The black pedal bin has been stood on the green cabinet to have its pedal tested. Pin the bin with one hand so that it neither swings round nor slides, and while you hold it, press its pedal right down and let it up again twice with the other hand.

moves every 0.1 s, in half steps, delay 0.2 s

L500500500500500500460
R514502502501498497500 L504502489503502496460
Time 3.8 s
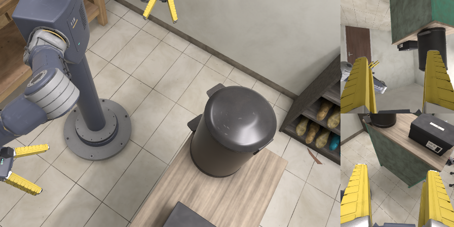C563 R421731310580560504503502400110e444656339 L510742489494550413600503495110e493784584

R537504507500498496500 L510502471505506491460
R564506509501496493500 L520504449506512484500
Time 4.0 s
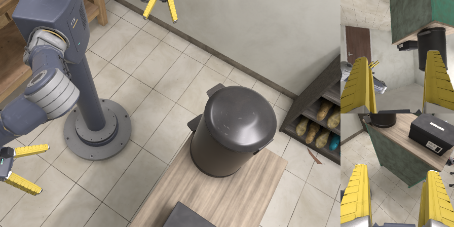C563 R422731310580559504504502400110e444656339 L511742488494550414600502494110e494783583

R586508514502494490500 L526508433508516479460
R599510517503492488500e547498533 L528508423510518475460
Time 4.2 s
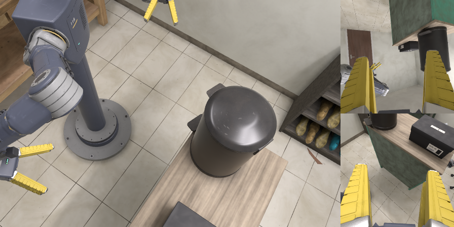C563 R428732311582557506505502400110e448657341 L513742483493553415599497490099e498781580

R604512519502492486500e542494538 L530510417512518474460
R607512520502492486500e548504535 L530510415511518473460
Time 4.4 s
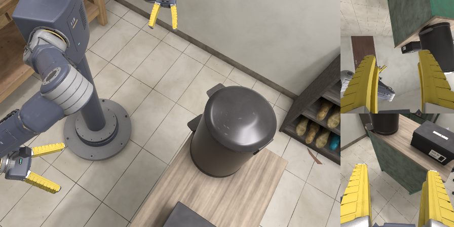C563 R439733313584554509508503400110e454657344 L516743474492557418598489482073e503777575

R609512519502492486500 L532512414513520472460
R609512519502492486500 L534512413513520472460e541456432
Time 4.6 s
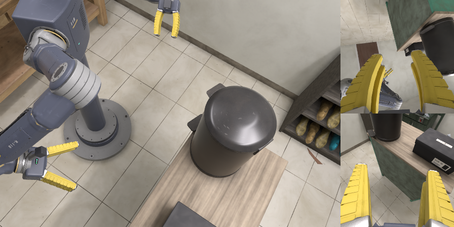C563 R451734315586549512512503401110e459658348 L519745465492561421595480475046e508772568

R608514522502492486500e548514535 L534512413511518473468
R608514522502492486500e543512535 L532516414511518473500
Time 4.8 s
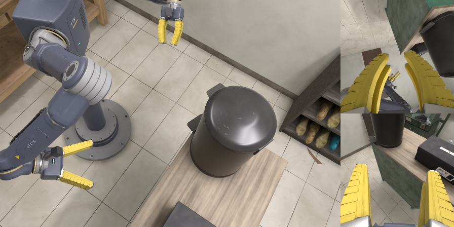C563 R463736317588544515515503401110e466660352 L523746456492566425590472466018e513767560

R606514523502492486500e547520533 L533516416510518471500
R608516522502492486500e552530535 L533518416510520471500
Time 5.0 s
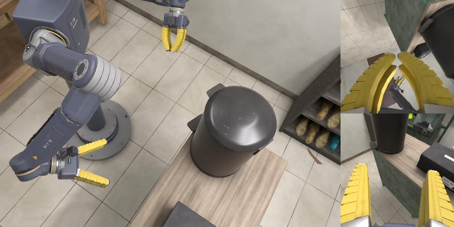C563 R475737320590539518518503402110e471661356 L526748446494570429584465458000e517762553

R608518522502492486500e547528533 L535520415511520473500
R607518525502492486500e541526531 L536522417511518473500
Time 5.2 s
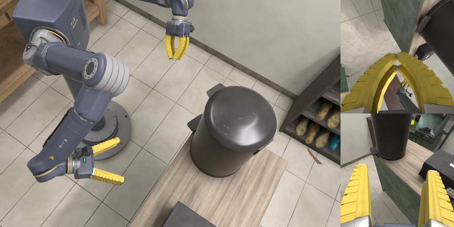C563 R487739322591534522522503402110e477664360 L530750437496574432576458450000e519757545

R605518526502492486500e545534534 L534524418512518470500
R605520526502492486500e550544536 L534526418512520470500
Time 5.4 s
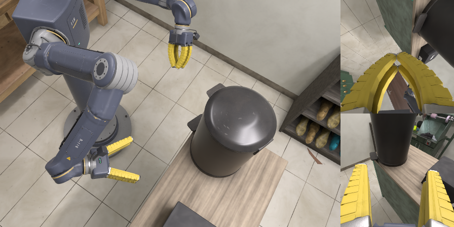C563 R499741325592529525525503403110e481667364 L534752428499577436568454443000e521753537

R605524526502492486500e552552540 L537530418511520473500
R604526528502494486500e549554539 L537534423511518473500
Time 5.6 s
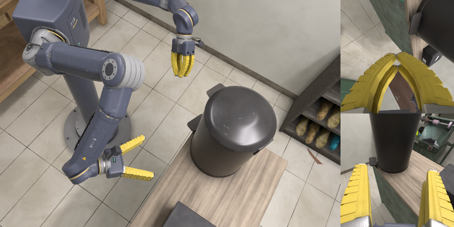C563 R510743328593524528529502404110e487672368 L538755419502580440557450435000e522748529

R603526531502494486500e540548534 L537540425510518471500
R595526528503492488500e537548531 L534542431510518473500
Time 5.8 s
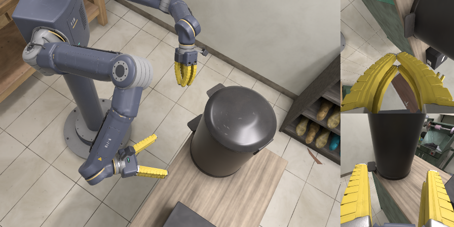C563 R521746331593519531532502405110e492678372 L542759410506582444547448429000e522745521

R583526525503494488500e535554532 L531542443509516476500
R567522524502496490500e530548530 L525538459507512481500
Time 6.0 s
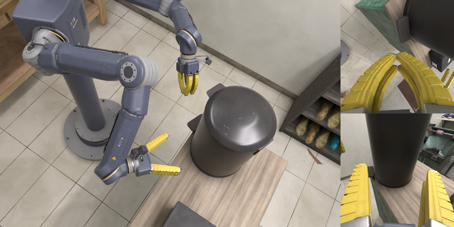C563 R532749334593514535535501406110e496683375 L545764402510584446537447424000e522743513

R548516517501498493500 L518530474505510487500
R527508510 L510518484502506490500
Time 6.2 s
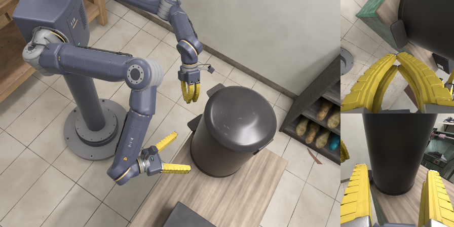C563 R540752337592510537537501407110e499689378 L548768398513585448529447421000e521743508

R511504504499500498500 L504508494
hold
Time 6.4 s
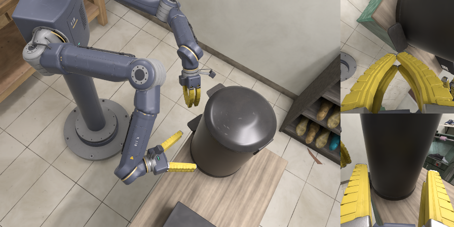C563 R543753338592509537537500407110e501691380 L550770396515585449525447419000e520743506

R499500498
hold
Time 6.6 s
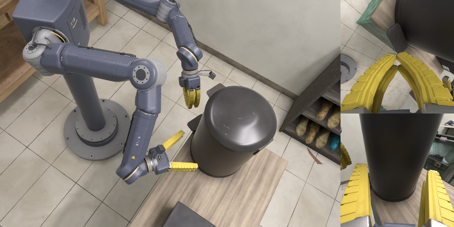C563 R543753338592509537537500407110e501692380 L550770396516584449525446419000e520743507

hold
R518504509 L510510484
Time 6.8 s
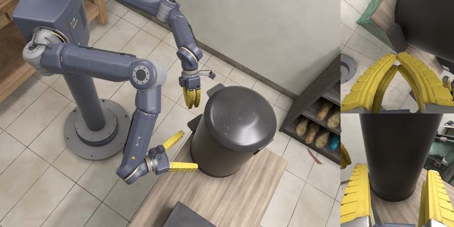C563 R543753338592509537537500407110e501692380 L550770396516584449525446419000e520743507

R537510518 L521522470
R550516521 L528534465
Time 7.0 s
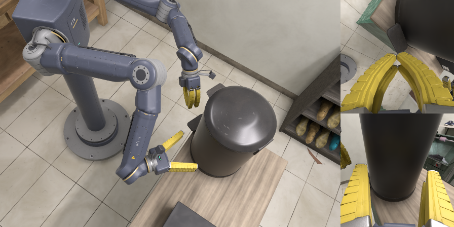C563 R544753339592509537537500407110e502693382 L550771394516584449525446419000e520743505

R548518522 L528536465
R541520521 L523536469
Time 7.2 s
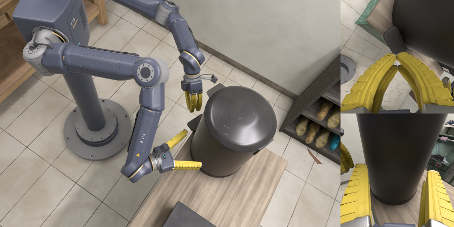C563 R550755341592509538538500407110e506699388 L554775390515584449525446419000e518744501

R533518513e515540531 L516532477502498499500
R522514509e506520513 L507524488
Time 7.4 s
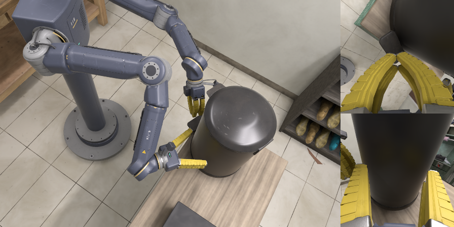C563 R555757343592509538538500407110e508705393 L556779387515585449525447419000e516745496

R512510506e502506504 L504514494
R506506504 L504508498
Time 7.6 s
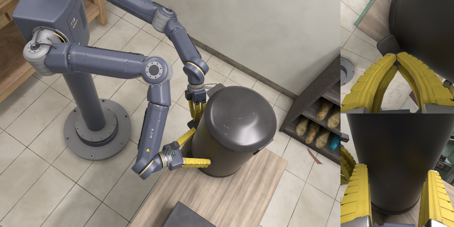C563 R557759344592509538538500407110e509707395 L557782385516585450525447419000e515746494

hold
R504502500
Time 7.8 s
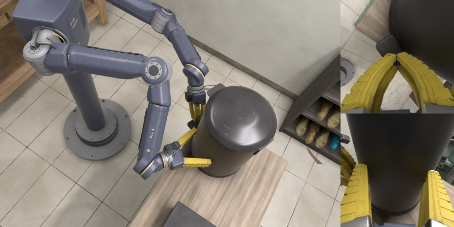C563 R557759345592508538538500407110e509707394 L557782385516585450525447419000e515746493

hold
hold
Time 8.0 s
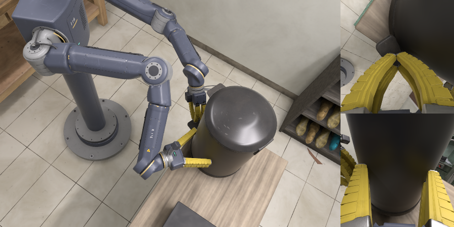C563 R558759345592508538538500407110e509707394 L557782385516585450525447419000e515746493

hold
R504502503 L500510500
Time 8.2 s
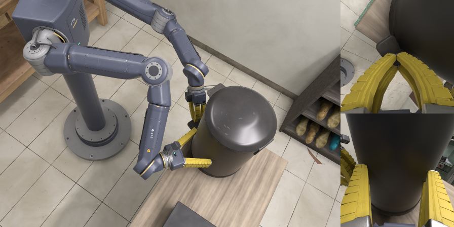C563 R558759345592508538538500408110e509707394 L558782385516585450525447419000e515746493

L500520500
L500528500
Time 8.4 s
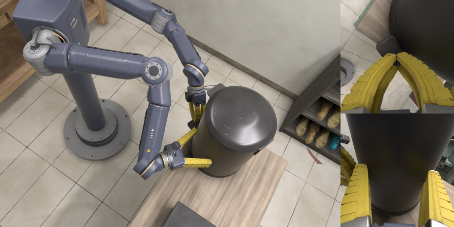C563 R558759345592508538538500408110e509707394 L557783385516585450525447419000e515747493

L502534499
L500540500
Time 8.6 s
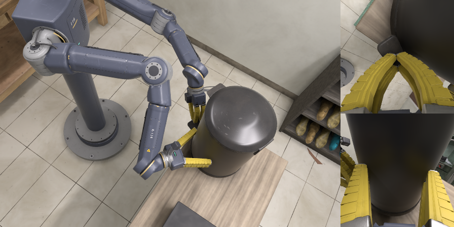C563 R558759345592508538538500407110e509707394 L557786385516585449525447419000e515748494

L500552500
L500554500e488538497
